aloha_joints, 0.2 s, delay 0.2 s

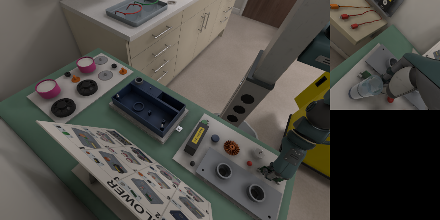R joints 95 48 121 -20 -2, 36 -475 45, -1 10 -100, -6 -99 -9, 0, tips 15 38 125, 24 51 126, 6 51 124. Torso joints 738. Base. Camera -208 -796 563, -27 51 -81, 84 54 6
[1.651, 0.829, 2.114, -0.354, -0.029, 0.00, 0.015, 0.038, 0.125, 0.024, 0.051, 0.126, 0.006, 0.051, 0.124, 0.738, 0.000, 0.000, 0.000]

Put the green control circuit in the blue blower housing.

[1.650, 0.787, 2.131, -0.329, -0.030, 0.00, 0.016, 0.053, 0.119, 0.022, 0.047, 0.123, 0.006, 0.049, 0.123, 0.738, 0.000, 0.000, 0.000]
